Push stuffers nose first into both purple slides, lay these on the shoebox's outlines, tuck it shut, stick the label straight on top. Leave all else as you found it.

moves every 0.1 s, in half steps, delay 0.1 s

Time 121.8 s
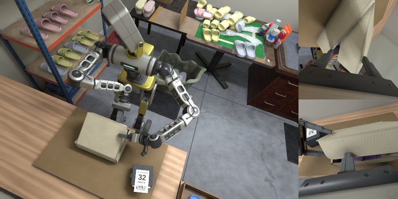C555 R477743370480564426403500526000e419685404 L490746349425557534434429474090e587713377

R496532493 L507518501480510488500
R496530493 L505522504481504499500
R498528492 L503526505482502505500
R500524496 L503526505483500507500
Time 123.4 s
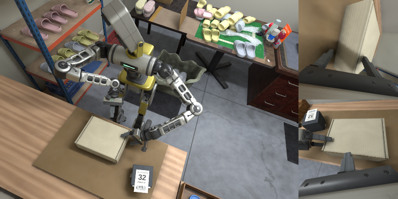C555 R465744379500574433400498498000e400681414 L491767350421562501440423522090e595716385

R465482503511476499500 L499512498494500501500
R484494500506490499500
hold
R499500498500500500500
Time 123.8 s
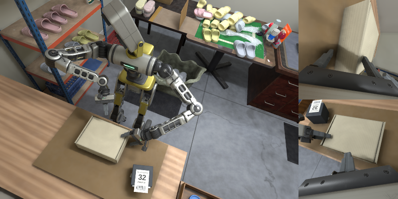C555 R458741380511579439402500482000e385676429 L491767350420560498441423525090e595717386

hold
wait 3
R498502496
hold
hold
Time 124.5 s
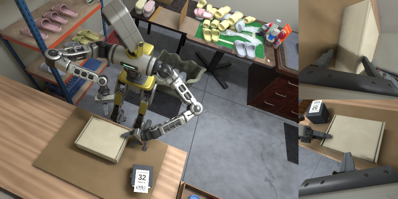C555 R458741380511579439402500483000e385676429 L491767350420560498441423525090e595717386

hold
R498502496 L505500497
R497504495 L511486496
R486506487501504497500 L523464492495498496500
R472510479499510494500 L532448487493498495500
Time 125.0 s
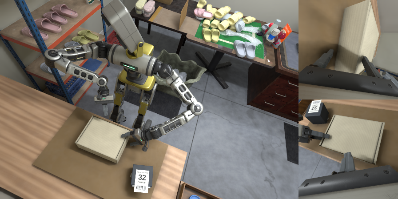C555 R458741379511579439402500483000e385676429 L492766349421561498441423525090e596716386

R451518465497516490500 L545448482490496490500
R433524453495522491500e473522531 L554450477487492484500
R418522447496526493500e478516530 L562450472482490480500
R411518446496528497500e480514527 L569452471478488476500
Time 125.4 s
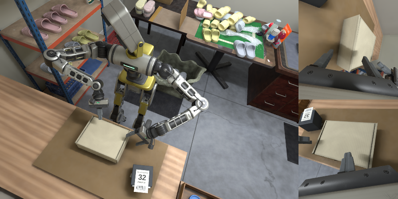C555 R448745372508577437400506494000e380681435 L502755346426566490434431529090e602708390

R412514452498528501500e487510518 L567456472479490475500
R421510459499524503500e494506510 L562458475481492478463
R441506471499518503500e495504507 L547468481486494483500
R463504482499512503500e500502500 L530478488489496488500
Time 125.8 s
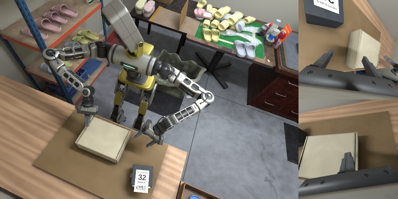C555 R429748361496576435401506514000e377683439 L516745340440575474421448533081e608699395

R482502492 L514490492494498494500
hold
R500500500
hold
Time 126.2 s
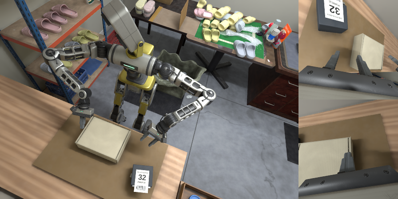C555 R424748359492576435402505519000e377683439 L520742338445577469418454533053e610697397

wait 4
R501498502
hold
hold
hold
B500500498
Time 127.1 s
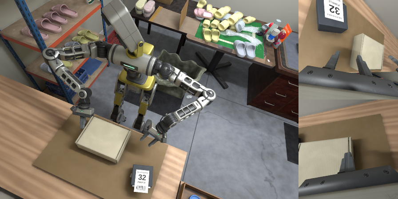C555 R424748359492576435402505519000e377683439 L520742338445577469418454533053e609697397

B500500493
B500500486
B500500479
B500500472
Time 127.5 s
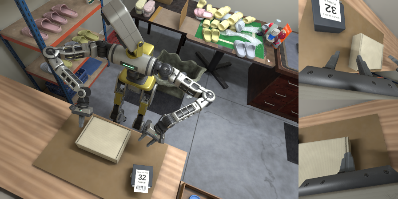C555 R421748361490576436403505522000e377683442 L516743337444577471419454536053e608697394

B500500465
L498500501 B500500458
R498500501 B500500451
B500500446
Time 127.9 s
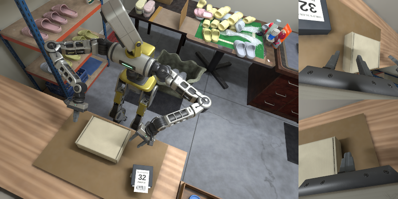C555 R410748371482576437406505533000e375683455 L501743336441577477423454545053e600697383

B500500440
B500500435
L497500499 B500500431
B500500428
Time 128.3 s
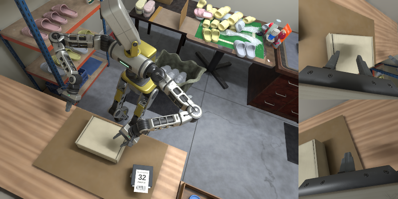C555 R393748389471576442413505550000e374683477 L477743338438577489433454558053e583697367

R499500503500502500500 B500500424
B500500421
B500500419
B500500417
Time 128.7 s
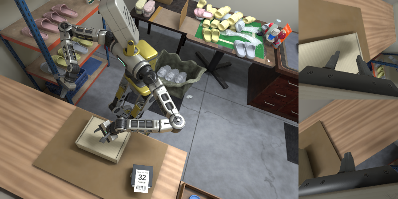C555 R378748417458576450428505569000e380683506 L447743347437577504448454572053e558698350

B500500416
B500500417
B500500418
B500500418
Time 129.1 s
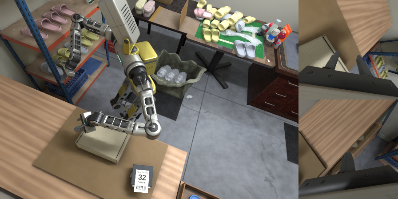C555 R369748449447576462448505585000e393683534 L418743364440577520468454583053e526698339

B500500420
B500500423
B500500426
B500500429
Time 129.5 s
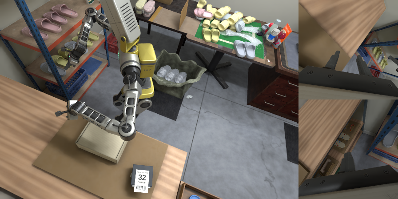C555 R368748480439576476470505595000e413683558 L396743386446577533489454588053e494698336

R499500498 B500500433
B500500438
B500500444
L502498499 B500500450
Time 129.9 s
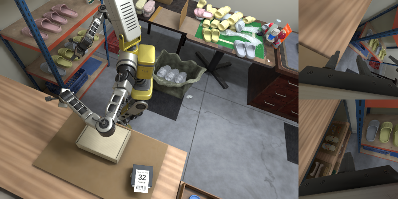C555 R373748506436576489489505599000e433683574 L382743408454577543507454589053e467698340

B500500456
B500500462
L499500498 B500500469
R499500498 B500500476
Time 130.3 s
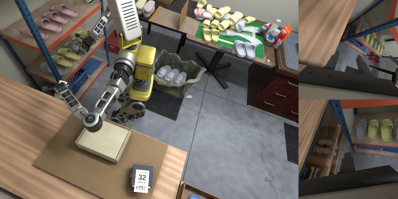C555 R379748522435576497502505600000e448683582 L375742424460577549518454587053e450698345

B500500483
R499500498500498500500 L501500497 B500500490
B498500496
B491500495
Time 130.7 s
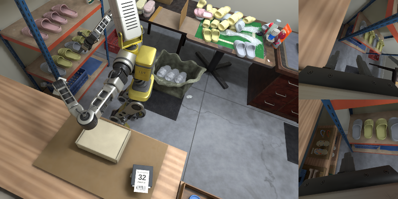C555 R382748527435576499506505600000e455683584 L373742429462577551522454586053e444697348

R502500499 B480500488
B468501480
L503498501 B457501473
B448501468
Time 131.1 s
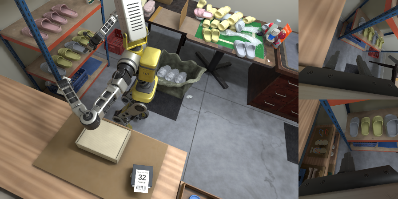C555 R394748529435576502510505599000e466683584 L382742432464577552526454585053e448697348

R503498501 B441502464
B437502461
L502500499 B436502460
B437503461
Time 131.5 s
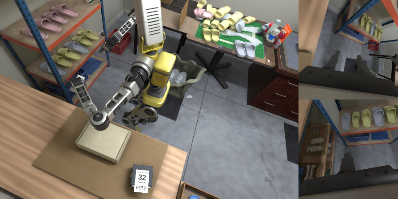C555 R427748534435576510521505598000e503683580 L404742438470577556535454582053e459697348

B439503462
B444502465
B452501470
B461501476
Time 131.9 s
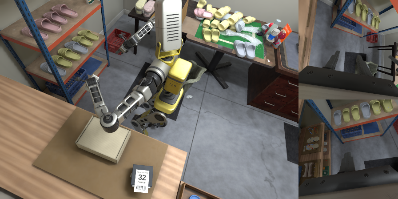C555 R460748534437576517531505595000e542683572 L426742442477577559544454577053e471697346

B471501482
R497502499 B483500489
B495500497
B500500506
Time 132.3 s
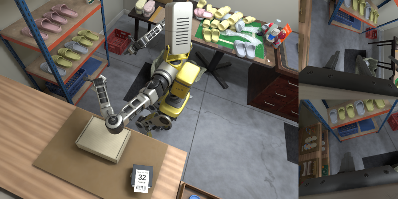C555 R474748533438576520536505593000e561683566 L436742443479577560548454575053e477697345

L497502499 B501500516
B500500526
R499498498 B499500535
L499500498 B499500544
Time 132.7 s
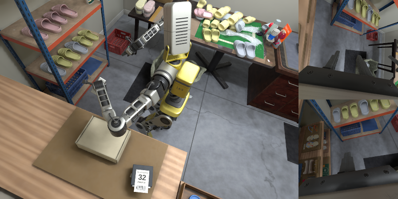C555 R468748528437576516531505595000e555683566 L435742436476577559543454578053e481697341

R499500498 L501500497 B499500552
R499500498 B499500559
B498500566
B498500571
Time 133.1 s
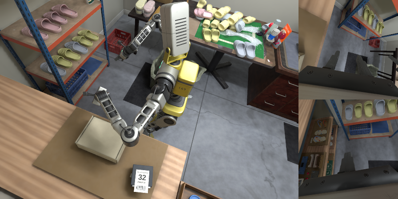C555 R455748510435576505515505599000e536683562 L438742414467577554530454584053e498697329

L501500497 B499500575
B499500578
B499500580
B499500580
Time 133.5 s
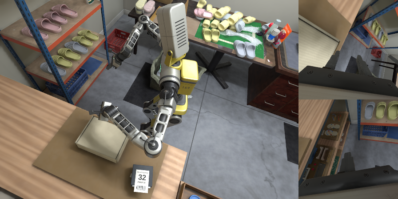C555 R443748482436576490491505599000e510683552 L449743384455577545510454588053e526697316

B499499580
R500500500 B499499578
B499500574
B499500570
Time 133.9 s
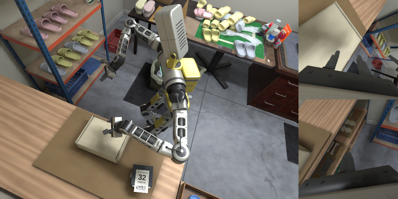C555 R437748452440576475468505595000e486683535 L466742358446577533488454588053e558697310

B499500565
B499500559
L498500501 B499500551
L498500501 B499500543
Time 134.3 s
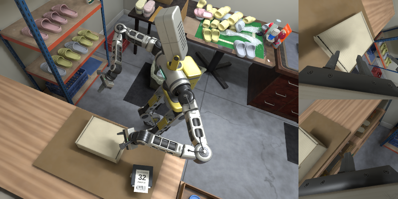C555 R438748427445576464450505587000e469683517 L484742340440577522472454584053e585697311

R499500503 B500500534
B500500524
L498500501 B500500514
R499500503 L496500502 B500500506
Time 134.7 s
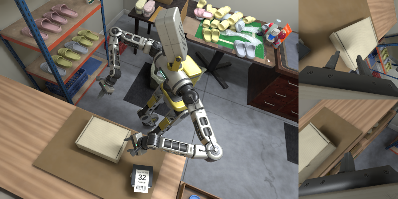C555 R440748415449576459443505582000e462683506 L494742333439577516464454581053e599697313

L498500501
R500500500
hold
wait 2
L503500485501500502500
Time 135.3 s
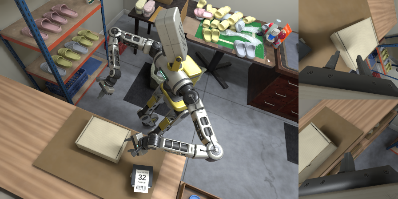C555 R440748414449576459442505581000e461683505 L494742333439577516463454581053e600697314

L507502467504502503500
L516504441507504505500
L523506421511504508500
L533510406512502509500
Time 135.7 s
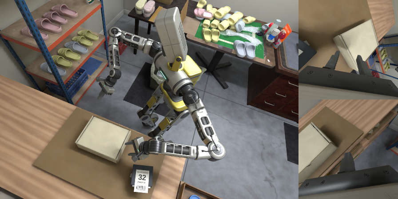C555 R440748414449576459442505581000e461683505 L496743326437575519466451580053e603696314

L540512403513502511500
L549514402516502512500
L553512405517502514500
L556508407517500514500
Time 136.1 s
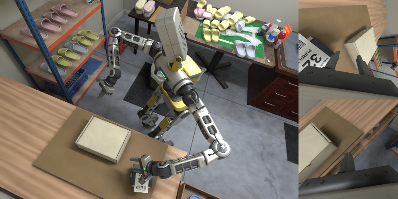C555 R440748414449576459442505581000e461683505 L505745305432568528471440575053e608694316

L560506410517500514500
L564506412517502518500
L564508417514504522500
L562518430512504525500
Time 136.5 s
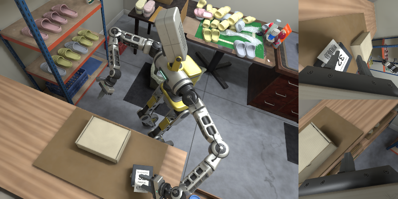C555 R440748414449576459442505581000e461683505 L518747285425555536479428566053e606696316

L555524447508504527500
L541526471504504523500
L525524488501504515500
L512514498499502507500
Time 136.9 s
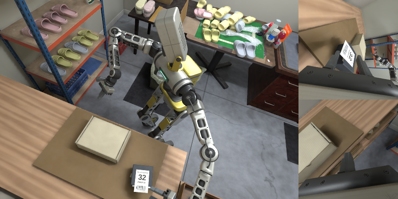C555 R440748414449576459442505581000e461683505 L530751273418538542496421562053e598706314

hold
hold
hold
hold
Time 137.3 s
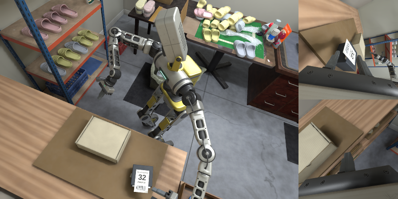C555 R440748414449576459442505581000e461683505 L532753273417535543499421562053e596708315

hold
L492504502
L482506508500498500500
L471510514
L467510516500498500500
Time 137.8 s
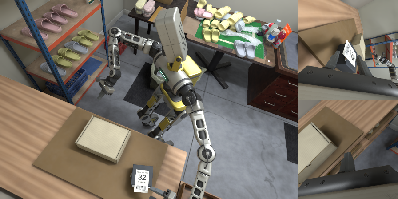C555 R440748414449576459442505581000e461683505 L529754274416535542498422562053e596708315

L466508517
L469502515
L479500512
L486500508
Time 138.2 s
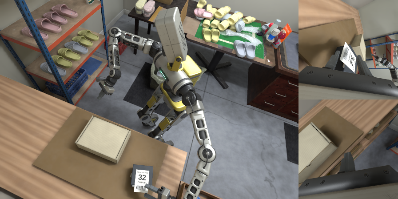C555 R440748414449576459442505581000e461683505 L522755278416535542498421562053e597708315

hold
hold
hold
L500500500500500500460
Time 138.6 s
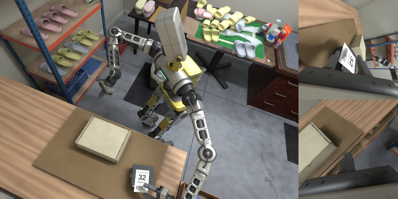C555 R440748414449576459442505581000e461683505 L521755278416535542498421562053e597708315

L500500500500500500460
L498500501500500500462
hold
hold
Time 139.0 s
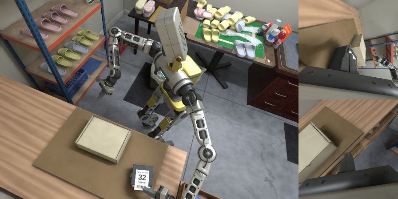C555 R440748414449576459442505581000e461683505 L521755278416535542498421562000e597708315

hold
hold
hold
L500494500
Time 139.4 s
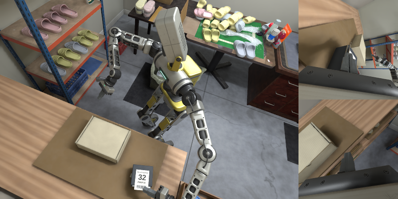C555 R440748414449576459442505581000e461683505 L521755278416535542498421562000e597708315

L499486503
L499470507
L500456512
R501500497 L497442520
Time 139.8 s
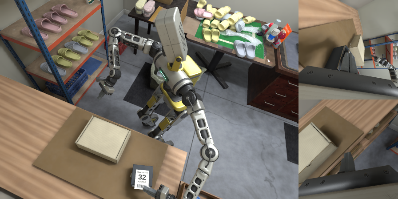C555 R440748414449576459442505581000e461683505 L521751279416535542498421562000e599706315

R502500492498498501500 L492436527502502499500
R509500479497496504500 L474440540503504501500
R516500466497494506500 L452448549503506501500
R521500452498494508500 L433460560504510500500
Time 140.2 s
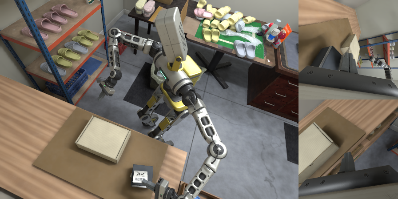C555 R441748411449574457440505580000e460684503 L516738287417535544499421561000e606698315

R526498440496492509500e490504444 L419468568505512502500
R528496434496492509500e491502439 L412478572504514503500e460516490
R531494435498492508500e494504439 L411480574503514501500
R531490433497492506500e497504440 L412484576502514499500
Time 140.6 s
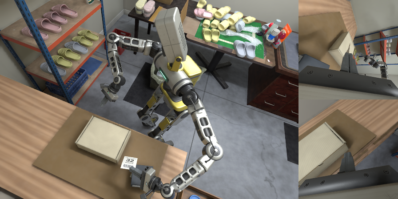C555 R447748398447570452436503576000e458685492 L499731301421533552505419559000e601700314

R531488433497492506500e501498436 L412492576501514502500
R530488431498492505500 L412496576499514503500
R530486431498494505500 L413502578499514503500
R530486431497494504500 L415510579497512504500
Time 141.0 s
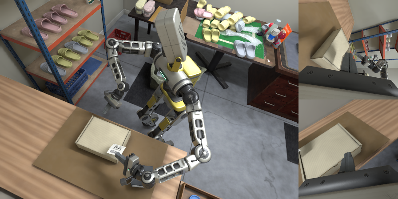C555 R454745383446567448431501573000e459685478 L479729318427532561512419557000e588705313

R528486434499494503500 L420516578497510504500
R525488443499496503500e512494448 L428520576497508504500
R523490451499496503500e514496451 L436520570497506504500
R517492465e511496466 L453516556497504504500
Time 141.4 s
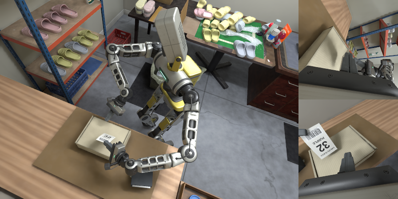C555 R460742370447565446429500570000e461686464 L462733335431531566519420558000e572710314

R511494478 L472512536
R505494488 L486504517500502500500
hold
hold
